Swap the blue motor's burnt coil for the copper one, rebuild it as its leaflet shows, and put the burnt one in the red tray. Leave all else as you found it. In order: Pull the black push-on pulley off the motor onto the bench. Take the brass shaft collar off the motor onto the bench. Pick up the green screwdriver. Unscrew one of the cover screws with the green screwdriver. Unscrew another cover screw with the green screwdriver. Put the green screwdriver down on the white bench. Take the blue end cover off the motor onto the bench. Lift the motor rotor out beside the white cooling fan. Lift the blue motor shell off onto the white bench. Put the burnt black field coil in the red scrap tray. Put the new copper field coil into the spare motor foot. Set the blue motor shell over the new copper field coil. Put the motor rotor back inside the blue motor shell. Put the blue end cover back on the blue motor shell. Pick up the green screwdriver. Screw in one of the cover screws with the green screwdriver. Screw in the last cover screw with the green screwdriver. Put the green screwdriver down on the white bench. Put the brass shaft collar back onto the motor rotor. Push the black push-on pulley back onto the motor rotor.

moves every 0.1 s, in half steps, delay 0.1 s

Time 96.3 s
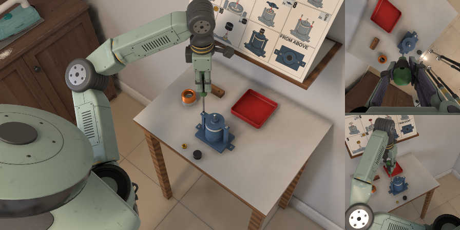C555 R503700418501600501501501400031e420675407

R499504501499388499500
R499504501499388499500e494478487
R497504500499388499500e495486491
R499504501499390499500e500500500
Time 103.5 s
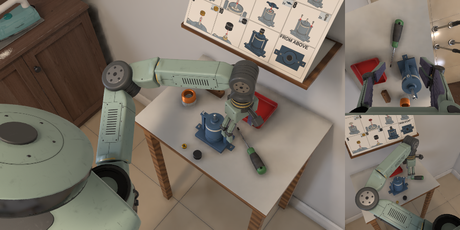C555 R527733397501600500417501444082e440689414

R432490556501468501500
R445514544499476501500
R466536528499486501500
R485550513
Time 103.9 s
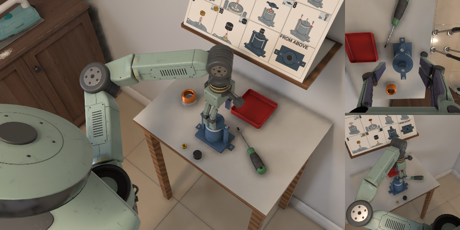C555 R512732409500600499433500426082e423690413

R496546504501498501500
R500528500
hold
R501500499
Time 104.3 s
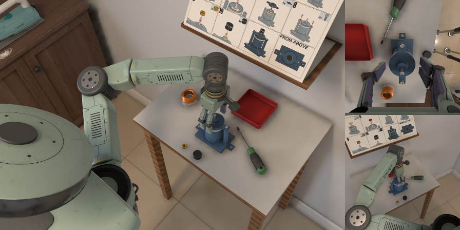C555 R511739410500600500434500425082e422693414

hold
R500500500500500500460
R500500500500500500460
R500500500500500500460
R500500500500500500460
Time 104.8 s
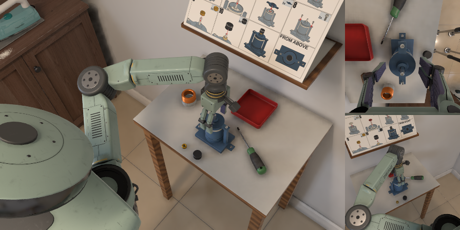C555 R511739410500600500434500425078e422693414

R500500500500500500460
R500500500500500500460
R500500500500500500490
R500500500500500500490
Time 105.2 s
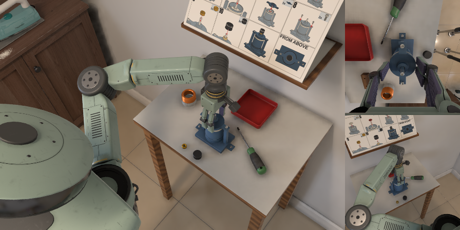C555 R511739410500600500434500425065e422693414

R500498500500500500490
R500480500
R500458500
R500444500
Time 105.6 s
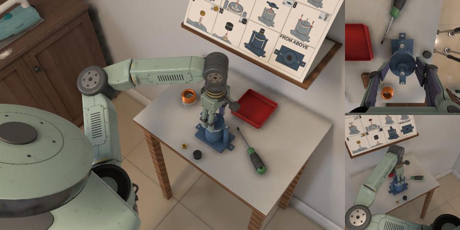C555 R511737410500600500434500425064e422691413

R500446500
R500464500
hold
hold
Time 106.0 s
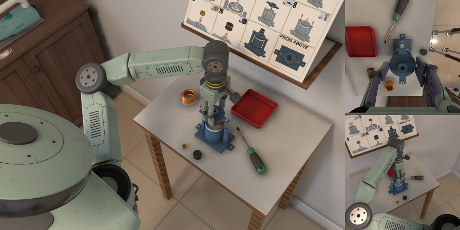C555 R511728410500600500434500425064e423687412

hold
hold
R505488485
R512478468
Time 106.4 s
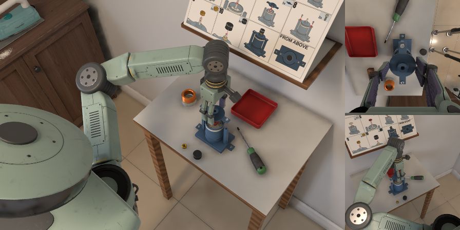C555 R511728409500600500434500425064e423687412

R520480450
R523494439
R525522435
R524548433
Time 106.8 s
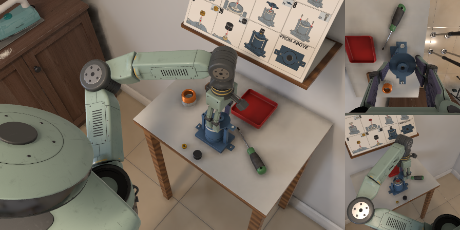C555 R515725399499600500434500425064e428684412

R522568435499500499500
R524578433
R525584435
R523586436e545534511
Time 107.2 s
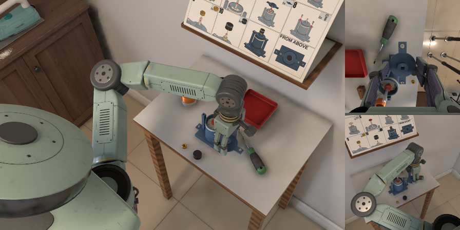C555 R520740385500600500434500425064e434687413

R517580450
R513572464
R507558481
R502546493
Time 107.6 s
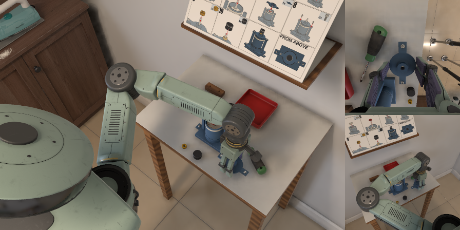C555 R524756375500600500434500425064e443693415

R500532500
R500520500
R500514500
R499512501
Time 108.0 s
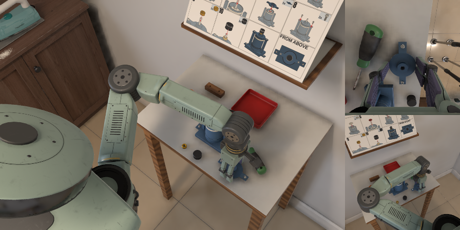C555 R524762375500600500434500425064e444696416

R500512503
R500512500
hold
R500502500
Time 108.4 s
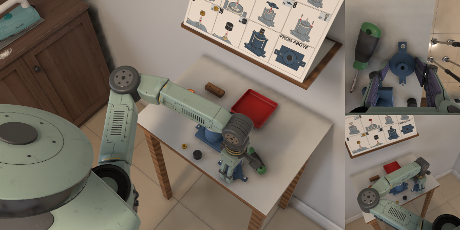C555 R524765375500600500434500425064e444698416

hold
hold
R500502500500500500514
R500502500500500500513
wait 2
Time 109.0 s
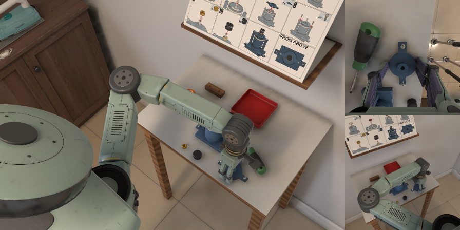C555 R524765375500600500434500425073e444698416

hold
hold
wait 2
R500470500500500500460
R498440504500500500460
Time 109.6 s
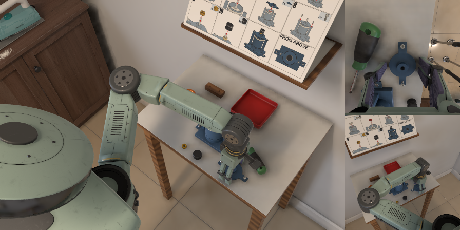C555 R524763375500600500434500425077e444697416

R492418524500500500460
R485408543500500500460
R475408560500500500460
R472412571501500501468
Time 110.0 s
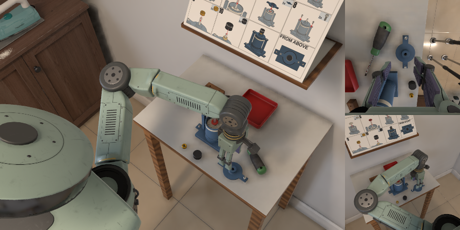C555 R521745383501600500434500425048e436689414

R470422578
R468426585
R464432589
R466444584
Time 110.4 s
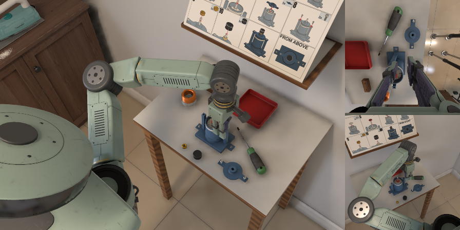C555 R515731397500600500434500425025e429686413

R472470571
R480502553
R490536528
R498558510
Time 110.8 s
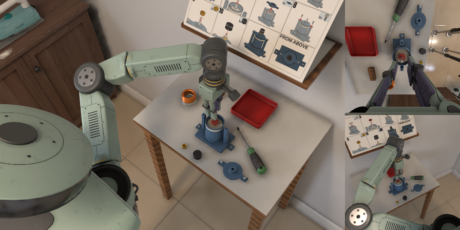C555 R510727410500600500434500425025e422686412

R500564500500500500500
R500556500
R500532500
hold
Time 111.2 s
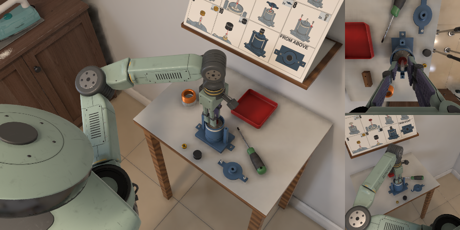C555 R510739411500600500434500425025e421693413

hold
hold
R500500500500500500476
hold
hold
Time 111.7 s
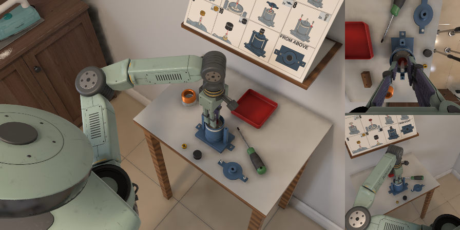C555 R510739411500600500434500425022e421693413

hold
hold
hold
hold
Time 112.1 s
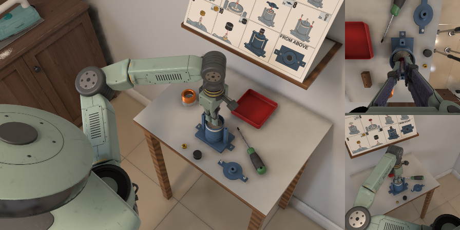C555 R510739411500600500434500425008e421693413

hold
R500490500
R500474500
R500452500
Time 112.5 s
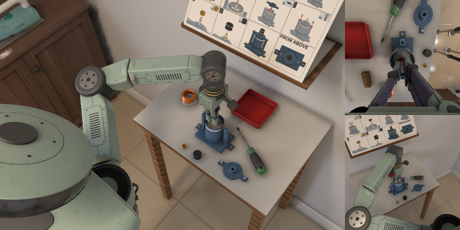C555 R510737411500600500434500425007e421692413

R500432500
R501426499
R501434499
R500456500
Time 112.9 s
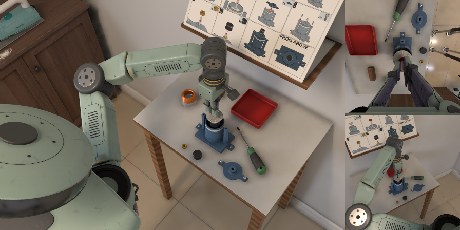C555 R510723411500600500434500425007e423685411

R500482500
R500496500
hold
hold
R500472500
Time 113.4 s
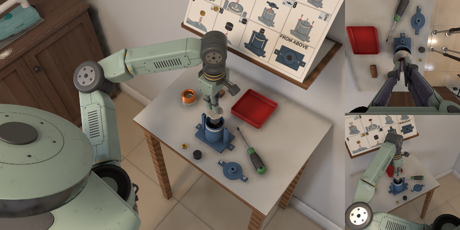C555 R510721411500600500434500425007e423684411

R502448496
R507446478
R515470457
R524504433
